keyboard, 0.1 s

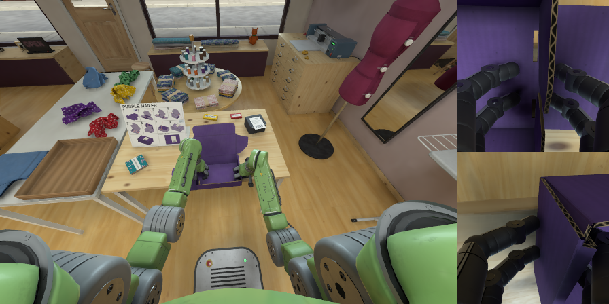R 75 752 417, -20 95 26, -98 -17 -14, 8, tips 18 0 142, 18 24 145, -18 23 145, -18 1 143. L -163 761 414, 0 100 0, -100 0 -9, 34, tips 18 28 146, 18 -22 145, -18 -22 145, -18 23 146. Base. Camera 778, 0 79 61, 100 0 0

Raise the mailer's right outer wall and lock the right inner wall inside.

R> x4 L> r20 w1 i1 x18 thumb 0 -4 -1 index 0 4 -1 middle 0 4 -1 ring 0 -4 -1
